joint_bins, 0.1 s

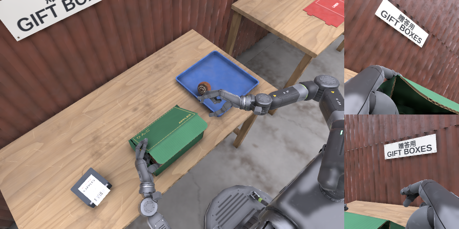R joints 70 50 -76 124 -5 -30 119, 498 -15 1027, 33 81 -49, 81 2 58, 64, tips 15 13 125, 24 102 125, 6 80 126, -10 40 66, -21 39 60. L joints 7 37 5 102 120 -32 -10, 514 260 959, 35 -92 -15, -86 -26 -43, 96, tips 15 10 124, 24 -104 125, 6 -105 126, -10 -40 66, -21 -39 60. Torso joints 248. Camera 177 418 1855, 41 -31 -86, -64 -77 -2

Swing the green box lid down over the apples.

150 114 117 128 146 111 114 139 128 128 128 128 127 128 128 128 128 128 128 128 128 128 128 128 128 128 128 128 128 128 254 128 128 128 128 128 128 128 128 128 128 128 128 128 128 128 128
